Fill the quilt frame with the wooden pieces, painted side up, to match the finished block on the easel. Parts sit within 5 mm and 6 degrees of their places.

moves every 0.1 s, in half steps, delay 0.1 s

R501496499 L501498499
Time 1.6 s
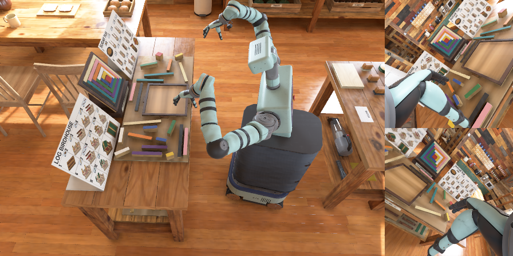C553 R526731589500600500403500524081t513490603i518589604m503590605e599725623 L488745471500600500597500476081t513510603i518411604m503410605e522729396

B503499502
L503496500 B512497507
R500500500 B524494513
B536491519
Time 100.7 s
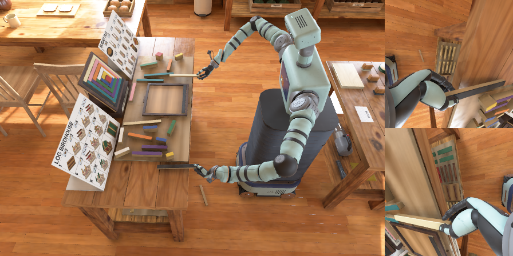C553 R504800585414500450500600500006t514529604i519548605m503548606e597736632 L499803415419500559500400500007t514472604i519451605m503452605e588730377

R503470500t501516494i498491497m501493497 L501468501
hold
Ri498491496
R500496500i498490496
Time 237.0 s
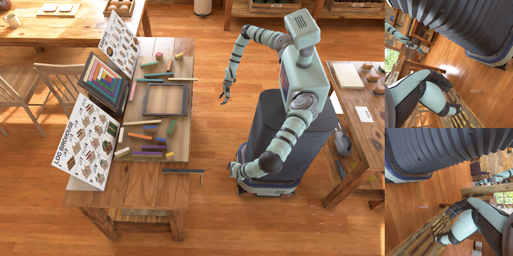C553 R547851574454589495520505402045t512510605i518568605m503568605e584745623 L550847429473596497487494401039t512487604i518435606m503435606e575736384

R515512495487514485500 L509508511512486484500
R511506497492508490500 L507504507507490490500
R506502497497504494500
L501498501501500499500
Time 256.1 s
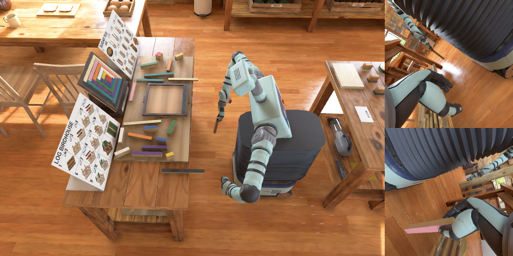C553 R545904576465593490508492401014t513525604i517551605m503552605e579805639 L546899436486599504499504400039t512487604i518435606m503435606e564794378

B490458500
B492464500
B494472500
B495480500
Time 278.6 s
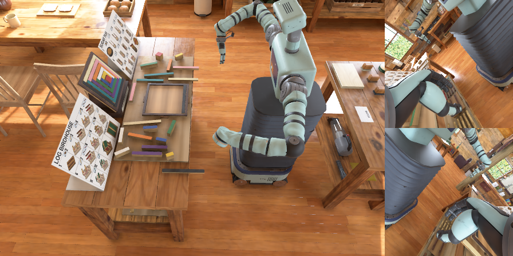C553 R540780598500600499498499400033t513517604i518562605m504563605e599728663 L530782439500600499498499400039t512486604i518435606m503435606e597727396

B556517500
B560518500
B561519500
L503496500 B560519500
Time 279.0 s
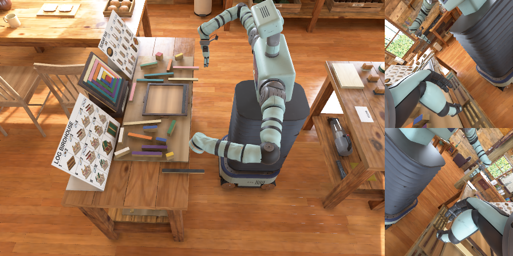C553 R514781590500600500498500400033t513517604i518562605m504563605e574728656 L503782432500600500498500400039t512486604i518435606m503435606e572727389

B558518500
B553516501
B546514501
B538511500
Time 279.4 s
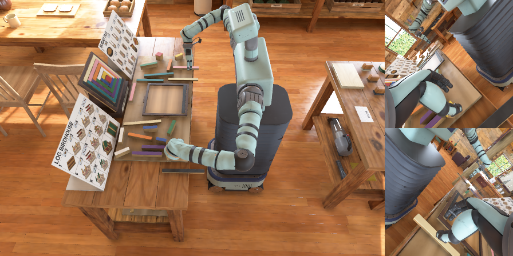C553 R489781583500600500498500400033t513517604i518562605m504563605e549727649 L478782424500600500498500400039t512486604i518435606m503435606e547726382

B527508500
B517505500
R509496502
hold
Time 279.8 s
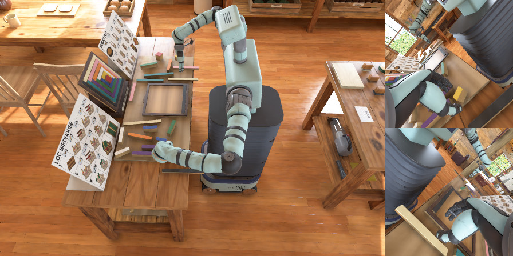C553 R478781580500600500498500400033t513517604i518562605m504563605e536727645 L468782421500600500498500400039t512486604i518435606m503435606e534726378

hold
hold
hold
hold
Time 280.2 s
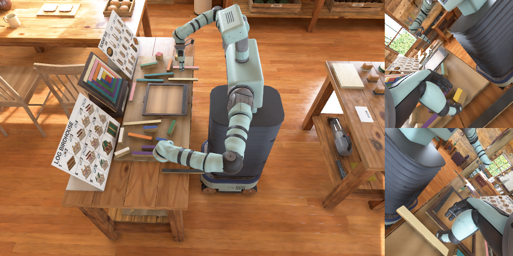C553 R479781580500600500498500400033t513517604i518562605m504563605e535727645 L469782422500600500498500400039t512486604i518435606m503435606e534727378

hold
hold
R504500501 L507500498t500499500i500502500m501501500
R504514501 L519522491t501497500i500503500
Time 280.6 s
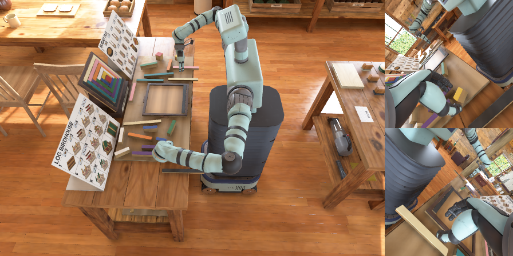C553 R479781580500600500498500400033t513517604i518562605m504563605e535728645 L468782422500600500498500400039t512486604i518435606m503435606e534727378

R504534501 L534546480t501491499i499506499m500503499
R506560500 L552570469t500498500i500501500m500501500
R506578500 L565582462i500499500m500501500
R507564501 L558564466
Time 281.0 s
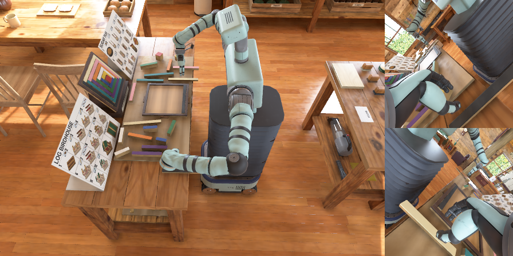C553 R479791580500600500499500400033t513517604i518562605m504563605e535733645 L477795416500600500498500400031t513481604i518439605m503437605e539727377

R506538500 L540538477
R504518501 L522516488t500501500
R501504501 L508504497
hold
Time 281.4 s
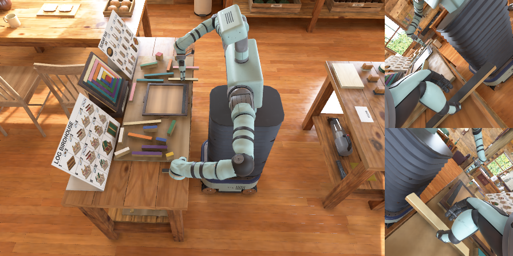C553 R480800581500600500498500400033t513517604i518562605m504563605e536739644 L484803412500600500498500400034t513484604i518437606m504437605e545727376

hold
L499498501500502500500
L496500502499502499500
L499512501
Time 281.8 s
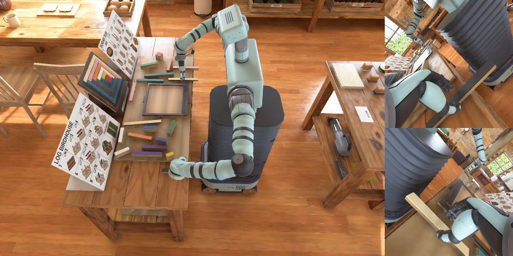C553 R480800580500600500498500400033t513517604i518562605m504563605e536739644 L484803412500600500497500400034t513484604i518437606m504437605e545728376

L501520501
L503514500
L503502500500500500500
hold
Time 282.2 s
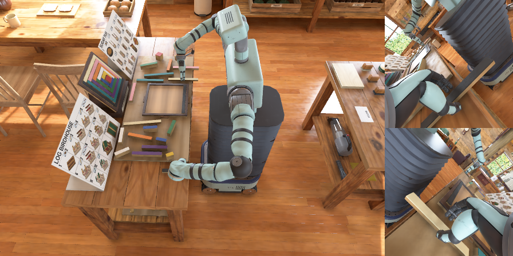C553 R480800580500600500498500400033t513517604i518562605m504563605e536739644 L483807412501600499497499400034t513484604i518437606m504437605e544732377

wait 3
L500498500t500495500i500506500m500505500
hold
Li500506500m500505500
Lt500496500i500506500m500505500
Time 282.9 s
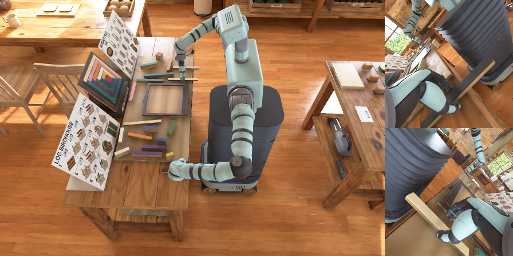C553 R480800580500600500498500400033t513517604i518562605m504563605e536739644 L483807412501600499497499400027t513481604i518441606m504441605e544732377

L503498500t500496500i500506500m500505500
Lt500496500i500506500m500505500
Lt500496500i500507500m500506500
Lt500501500i500501500m500506500
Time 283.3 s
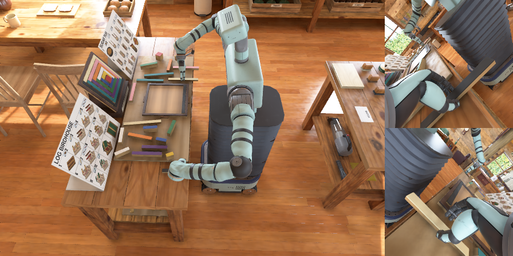C553 R480800580500600500498500400033t513517604i518562605m504563605e536739644 L483807412501600499497499400018t513477605i518447606m504446606e544732377

Lt500497499i500504498m500501499
Lt501489497i499508497m500502498
L501496501t502481495i499511496m500503498
L501490501t502480494i499512496m500505498
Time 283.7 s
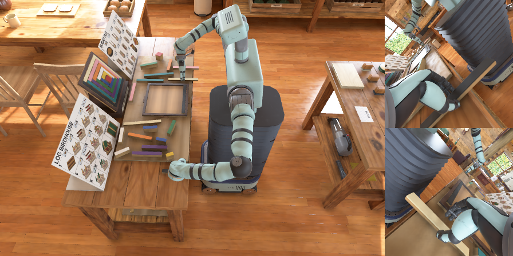C553 R480800581500600500498500400033t513517604i518562605m504563605e536739644 L483807412501600499497499400016t513478605i518449605m504448605e544732377

L501478501
L501464501i499513495m500506497
L500438506
L495418520
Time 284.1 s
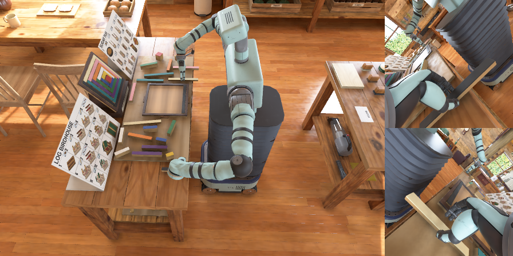C553 R480800580500600500498500400033t513517604i518562605m504563605e536739644 L483803412501600499497499400015t513476604i518449606m503448605e544728377

L483432555
L472460588
L465482606
L461492614
